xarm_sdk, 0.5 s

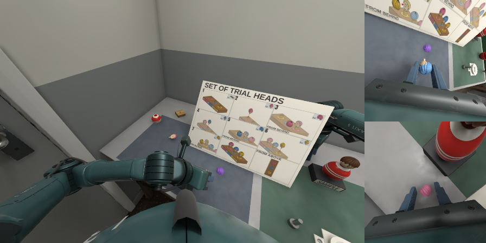R 430 -547 18, -26 -18 -95, -55 84 -1, 45. L 306 -73 62, 28 -62 -74, -56 -73 40, 31. Base. Camera 113 2 473, 75 2 -66, 2 -100 0
right.set_servo_cartesian([429.9, -547.1, 18.0, -179.6, -18.7, -146.9])
right.set_gripper_position(349)
left.set_servo_cartesian([305.5, -73.0, 62.1, 151.8, -33.2, -21.3])
left.set_gripper_position(236)
base.move(0.0, 0.0, 0.0)

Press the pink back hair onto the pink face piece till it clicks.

right.set_servo_cartesian([429.9, -547.2, 18.2, -179.6, -18.7, -146.9])
right.set_gripper_position(291)
left.set_servo_cartesian([305.5, -73.2, 62.2, 151.8, -33.2, -21.3])
left.set_gripper_position(213)
